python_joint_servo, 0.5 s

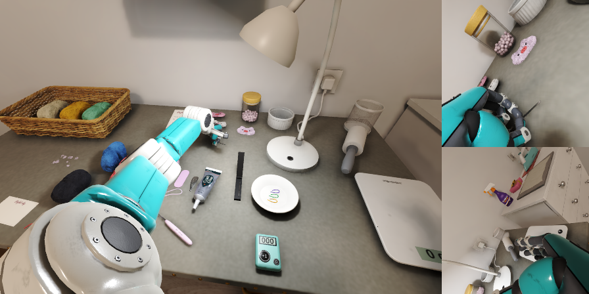R joints 41 35 -15 144 -140 72 -41, 358 -52 258, 39 92 10, 85 -31 -43, 63, tips 10 -8 81, 14 69 82, 3 70 83, -8 70 80, -19 69 68. L joints 41 53 -7 47 49 -50 2, 397 469 -1, 7 -3 -100, -85 -52 -5, 0, tips 11 -25 72, 13 -33 73, 4 -29 47, -7 -26 42, -14 -26 37. Torso joints 250. Camera 108 68 398, 46 61 -65, 80 -60 0
right.servo_j([0.710, 0.611, -0.258, 2.514, -2.442, 1.250, -0.716])
right.gripper.move(0.063)
right.move_thumb(0.010, -0.008, 0.081)
right.move_index(0.014, 0.069, 0.082)
right.move_middle(0.003, 0.070, 0.083)
right.move_ring(-0.008, 0.070, 0.080)
right.move_little(-0.019, 0.069, 0.068)
left.servo_j([0.713, 0.930, -0.118, 0.827, 0.857, -0.872, 0.039])
left.gripper.move(0.000)
left.move_thumb(0.011, -0.025, 0.072)
left.move_index(0.013, -0.033, 0.073)
left.move_middle(0.004, -0.029, 0.047)
left.move_ring(-0.007, -0.026, 0.042)
left.move_little(-0.014, -0.026, 0.037)
torso.move(0.250)

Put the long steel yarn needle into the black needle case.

right.servo_j([0.709, 0.612, -0.257, 2.516, -2.441, 1.251, -0.715])
left.servo_j([0.702, 0.953, -0.110, 0.876, 0.857, -0.910, 0.066])
left.move_thumb(0.012, -0.031, 0.069)
left.move_index(0.014, -0.027, 0.069)
left.move_middle(0.004, -0.029, 0.044)
left.move_ring(-0.007, -0.026, 0.040)
left.move_little(-0.014, -0.026, 0.035)
